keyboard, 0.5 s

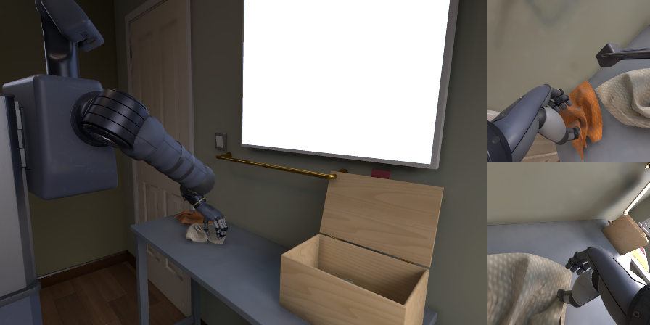R -114 476 1103, 3 100 -1, 95 -3 -30, 45, tips 15 17 124, 21 77 126, 4 77 125, -13 78 122, -27 79 109. L -250 378 1306, 0 100 0, -82 0 -57, 45, tips 15 -17 124, 21 -77 125, 4 -77 125, -12 -78 121, -28 -79 109. Camera 506, 0 15 99, 100 -1 0

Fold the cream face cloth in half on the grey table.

R> f10 w1
